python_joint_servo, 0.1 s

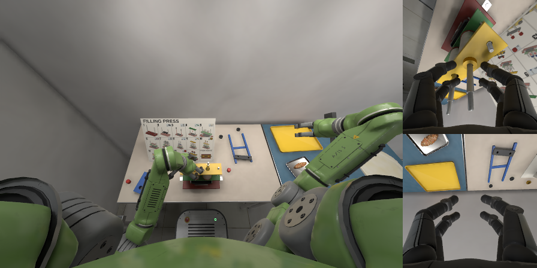R joints 48 -16 77 76 142 151 -6, 443 -459 1200, 50 1 -87, 0 100 0, 41, tips 19 -28 147, 18 29 147, -18 28 147, -18 -29 147. L joints -23 -41 45 119 147 126 19, 343 29 1050, 25 -33 -91, 81 59 1, 44, tips 18 27 147, 18 -33 147, -18 -27 146, -18 27 146. Torso joints 847. Base. Camera 104 -2 1682, 56 0 -83, -1 -100 0
right.servo_j([0.837, -0.286, 1.349, 1.321, 2.475, 2.629, -0.107])
right.gripper.move(0.041)
right.move_thumb(0.019, -0.028, 0.147)
right.move_index(0.018, 0.029, 0.147)
right.move_middle(-0.018, 0.028, 0.147)
right.move_ring(-0.018, -0.029, 0.147)
left.servo_j([-0.404, -0.714, 0.794, 2.071, 2.574, 2.201, 0.330])
left.gripper.move(0.044)
left.move_thumb(0.018, 0.027, 0.147)
left.move_index(0.018, -0.033, 0.147)
left.move_middle(-0.018, -0.027, 0.146)
left.move_ring(-0.018, 0.027, 0.146)
torso.move(0.847)
base.move(0.000, 0.000, 0.000)

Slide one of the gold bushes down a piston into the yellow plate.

right.servo_j([0.839, -0.287, 1.351, 1.323, 2.475, 2.630, -0.109])
right.gripper.move(0.042)
right.move_thumb(0.019, -0.029, 0.147)
right.move_index(0.018, 0.029, 0.146)
right.move_middle(-0.018, 0.029, 0.146)
right.move_ring(-0.018, -0.029, 0.146)
left.servo_j([-0.311, -0.844, 0.881, 2.172, 2.526, 2.321, 0.213])
left.gripper.move(0.042)
left.move_thumb(0.018, 0.028, 0.147)
left.move_index(0.018, -0.030, 0.147)
left.move_middle(-0.018, -0.028, 0.146)
left.move_ring(-0.018, 0.028, 0.146)
